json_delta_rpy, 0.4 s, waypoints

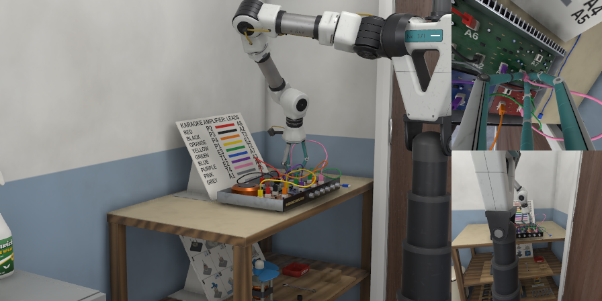R -68 -620 897, -22 -24 -95, -95 -19 26, 2, tips 0 -14 197, 4 2 200, -2 3 200. Base. Camera 1673 1065 1345, -64 -76 -15, -76 64 0

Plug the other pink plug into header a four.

{"arm": {"position": {"x": -0.8, "y": -0.4, "z": -10.4}, "rotation": {"roll": 0.1, "pitch": 0.0, "yaw": -0.1}, "grip": 0.27, "thumb": {"thumb_x": 0.0, "thumb_y": 25.1, "thumb_z": -9.8}, "index": {"index_x": -38.2, "index_y": -22.1, "index_z": -24.1}, "middle": {"middle_x": 36.2, "middle_y": -22.5, "middle_z": -23.3}}, "base": {"forward": 0.1, "left": -0.1, "turn_left": 0.0}}
